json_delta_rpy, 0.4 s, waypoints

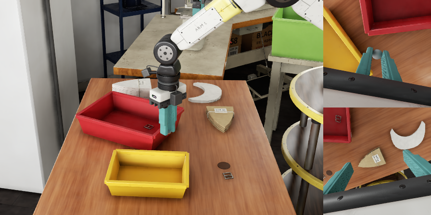R 630 -56 334, 0 0 -100, 0 -100 0, 110. L 672 280 103, 0 0 -100, -59 -81 0, 21. Camera 464 1446 777, 17 -88 -45, -98 -20 1

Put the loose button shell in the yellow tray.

{"right": {"position": {"x": 0.1, "y": 0.1, "z": 0.1}}, "left": {"position": {"x": 17.6, "y": 94.2, "z": -14.7}, "rotation": {"roll": 0.1, "pitch": -0.4, "yaw": -8.1}, "grip": 0.00}}
